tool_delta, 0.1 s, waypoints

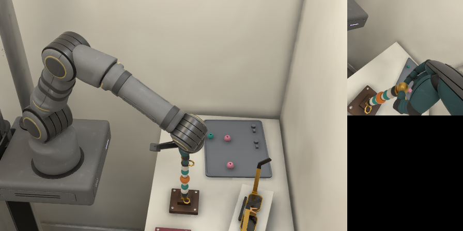R 31 826 804, -1 100 -1, 13 1 99, 7, tips 14 25 90, 15 52 91, 6 37 55. Base. Camera 1824, 0 65 76, 100 0 0

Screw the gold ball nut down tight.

R501498500500500598493t501508497i501491496m500501497 B500500500
